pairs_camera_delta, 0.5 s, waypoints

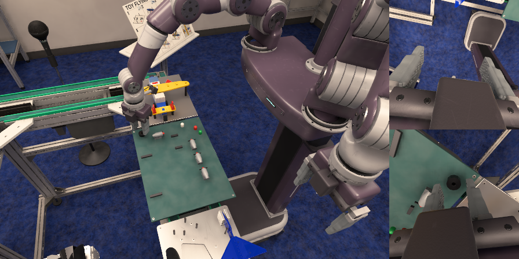R -204 -4 936, -3 66 75, -89 -36 28, 39. L 241 142 486, -3 66 75, -32 -72 62, 94. Base. Camera 1685, 3 -66 -75

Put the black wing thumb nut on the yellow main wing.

R: position x=+0 y=+16 z=+18 | L: position x=+0 y=+0 z=+0 | base forward=+0 left=+0 turn_left=+0.0
